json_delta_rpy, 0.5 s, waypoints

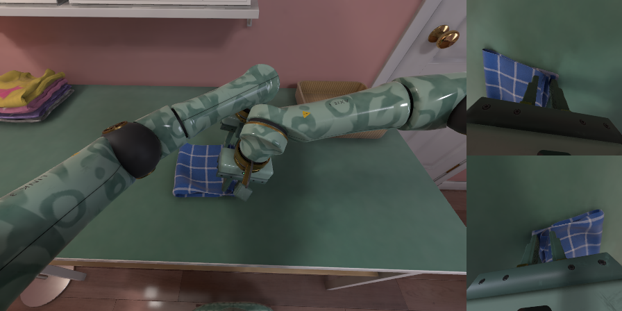R 418 5 28, 1 30 -96, 0 96 30, 22. L 562 3 25, 1 30 -95, 0 -95 -30, 24. Base. Head 0 52. Camera 179 0 458, 62 0 -78, 0 -100 0

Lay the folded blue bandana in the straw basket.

{"right": {"position": {"x": -0.2, "y": -42.2, "z": 15.3}, "rotation": {"roll": -15.2, "pitch": 0.1, "yaw": -0.3}, "grip": 0.24}, "left": {"position": {"x": 0.2, "y": -35.3, "z": 15.6}, "rotation": {"roll": -15.4, "pitch": 0.2, "yaw": 0.3}, "grip": 0.24}}
